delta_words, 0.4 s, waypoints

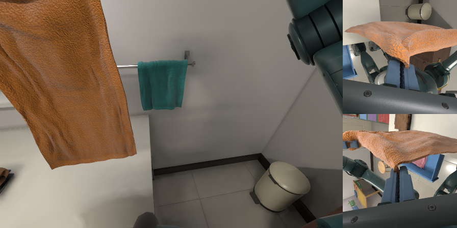R -111 -61 260, -73 67 -13, 57 70 42, 3. L -317 -53 228, 55 82 16, 84 -54 -10, 3. Base. Camera 1337, 0 60 80, 100 0 0

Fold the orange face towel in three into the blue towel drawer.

R right 4 down 7 away 5 tipnear 2 close 3 L right 3 down 8 away 4 tipnear 1 tipright 1 close 3 B500500500
